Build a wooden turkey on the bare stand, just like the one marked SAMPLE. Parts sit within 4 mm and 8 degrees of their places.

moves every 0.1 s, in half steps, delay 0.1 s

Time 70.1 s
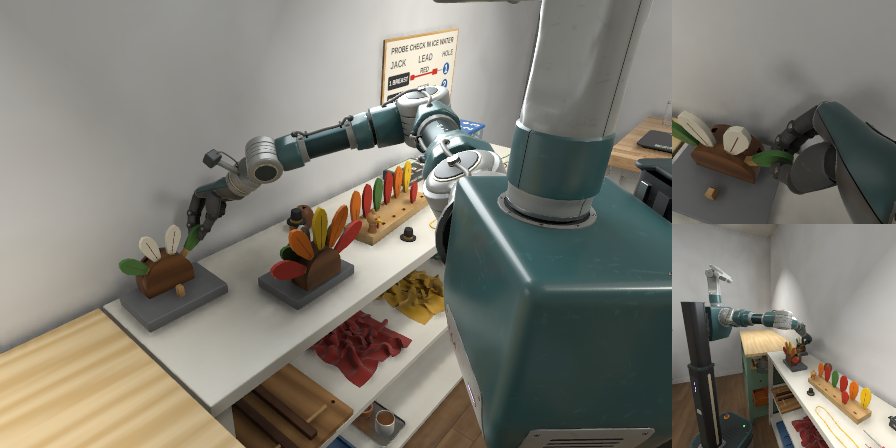C529 R427625468466589468430499571003t515536624i523554625m507555625r490543556l478542551e541562468

R498506490
R495506491
R495506491
R495506491
R497506492
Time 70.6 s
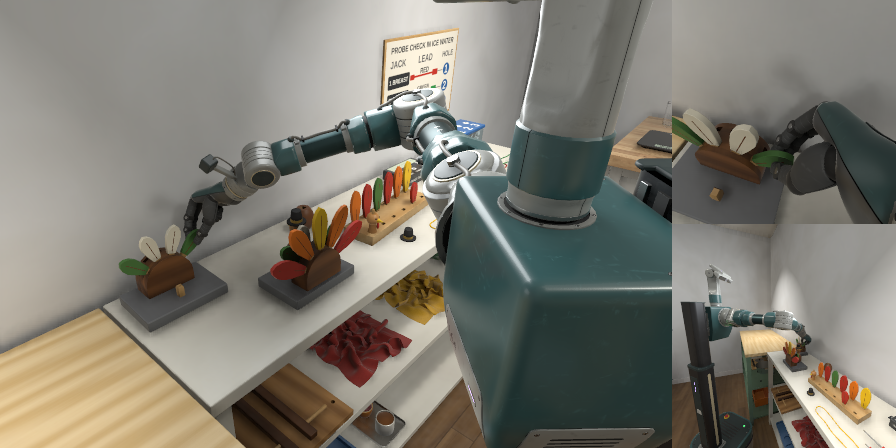C529 R425627466466589468430499571003t515536624i523554625m507555625r490543556l478542550e540563468

R499504493
R503498497i499495499m499496499
hold
hold
hold
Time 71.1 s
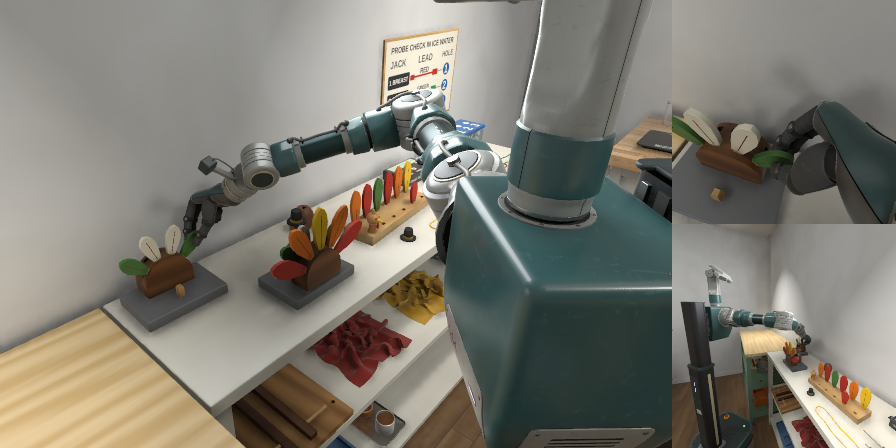C529 R425627466466589468430499571004t514536624i523555626m506555626r490543556l478542550e539563468

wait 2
Rt501508498i499496498m500497499
Rt500502500i500499500m500499500
Rt500499500i500501500m500501500
Rt500499500i500502500m500502500
Rt500498500i500502500m500502500
